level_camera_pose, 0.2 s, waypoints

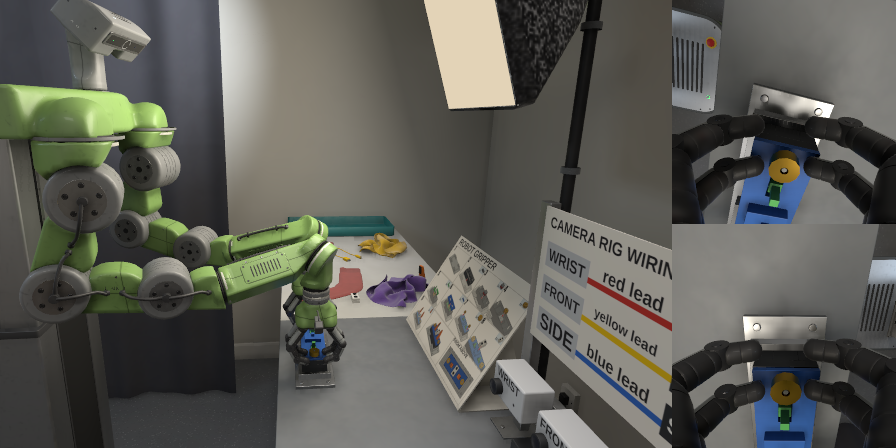R -38 550 899, -1 100 0, -99 -1 -14, 30, tips 19 -23 131, 18 22 131, -18 23 131, -18 -24 131. L -62 551 1080, 0 100 0, 95 0 33, 29, tips 18 23 130, 18 -22 131, -18 -23 131, -18 24 131. Base. Camera 604, 0 25 97, 100 -2 0
R490637475499600500401499486030t500500500i500500500m500500500r500500500 L484638520500600500595500533029t500500500i500500500m500500500r500500500 B500500500

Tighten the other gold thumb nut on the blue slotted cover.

R492638476500600500416500445019t500507500i500495500m500495500r500505500 L483638519500600500571500570018t500494500i500505500m500505500r500495500
